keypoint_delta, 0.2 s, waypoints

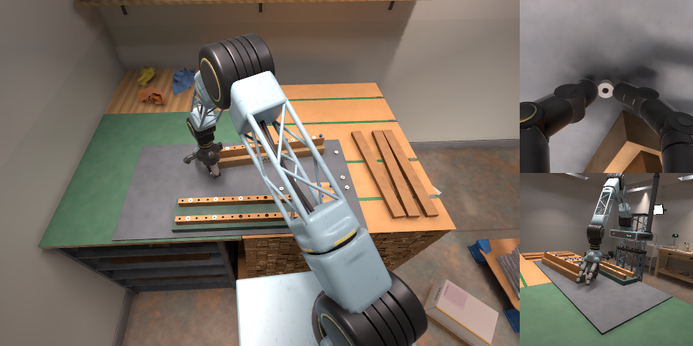R -213 899 687, -1 100 0, -53 0 85, 14, tips 0 -21 176, 30 120 161, 0 16 177, -30 120 161. Camera 939, 0 80 60, 100 0 0

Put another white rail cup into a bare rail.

R503458496491500512508500490t500502499i500495503m500497499r500493505
